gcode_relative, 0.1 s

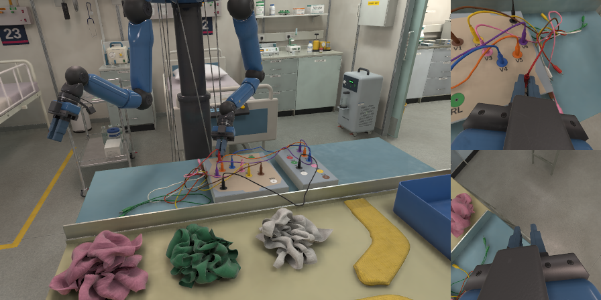R 432 -530 254, 45 -40 -80, -66 -75 0, 21. L 348 50 75, 70 -32 -64, -41 -91 0, 10. Base. Camera 1484 -136 630, -89 17 -42, 20 98 -3

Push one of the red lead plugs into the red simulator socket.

T2 G91 G1 X-0.2 Y0.4 Z-3.0 A0.2 B0.2 C0.0 S0.0
